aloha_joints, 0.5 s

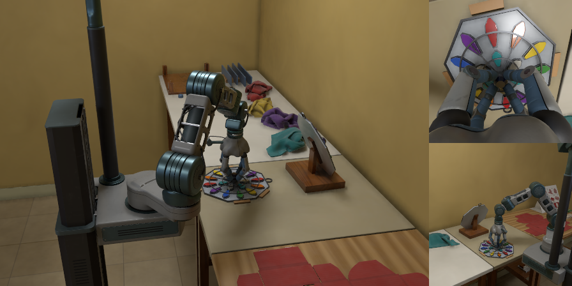R joints 57 -112 32 97 0 51 20, 389 199 43, 0 0 -100, 82 57 0, 24, tips 0 -21 157, 22 0 157, 0 21 158, -21 0 157. Torso joints 583. Base. Camera 21 -1304 884, 17 89 -42, 98 -19 0
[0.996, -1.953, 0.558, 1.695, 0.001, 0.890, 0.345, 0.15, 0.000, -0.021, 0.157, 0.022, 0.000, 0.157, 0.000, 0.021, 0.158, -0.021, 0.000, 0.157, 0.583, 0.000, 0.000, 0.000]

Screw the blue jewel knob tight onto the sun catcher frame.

[1.059, -2.008, 0.587, 1.643, 0.000, 0.911, 1.515, 0.06, 0.000, -0.013, 0.153, 0.006, 0.000, 0.150, 0.000, 0.005, 0.150, -0.007, 0.000, 0.150, 0.583, 0.000, 0.000, 0.000]
